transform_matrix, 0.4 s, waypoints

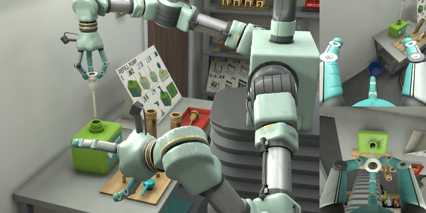R 631 -85 349, 0 0 -100, -53 -85 0, 34, tips 0 -26 146, 22 13 146, -22 12 146. L 370 479 372, 73 -54 -42, -44 -84 31, 142, tips 0 82 147, 71 -41 147, -71 -41 147. Base. Camera 104 1199 813, 20 -90 -40, -98 -22 -1
right matrix: 0.850 -0.527 0.003 0.631 -0.527 -0.850 0.002 -0.085 0.002 -0.004 -1.000 0.349; gripper: 0.034; thumb: 0.000 -0.026 0.146; index: 0.022 0.013 0.146; middle: -0.022 0.012 0.146
left matrix: 0.519 -0.437 0.735 0.370 0.049 -0.843 -0.535 0.479 0.853 0.314 -0.416 0.372; gripper: 0.142; thumb: 0.000 0.082 0.147; index: 0.071 -0.041 0.147; middle: -0.071 -0.041 0.147
base: 0.000 0.000 0.000

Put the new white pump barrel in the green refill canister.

right matrix: 0.850 -0.527 0.003 0.627 -0.527 -0.850 0.003 -0.084 0.002 -0.004 -1.000 0.277; gripper: 0.020; thumb: 0.000 -0.016 0.142; index: 0.011 0.005 0.141; middle: -0.011 0.005 0.141
left matrix: 0.519 -0.436 0.735 0.370 0.048 -0.844 -0.535 0.478 0.853 0.313 -0.417 0.372
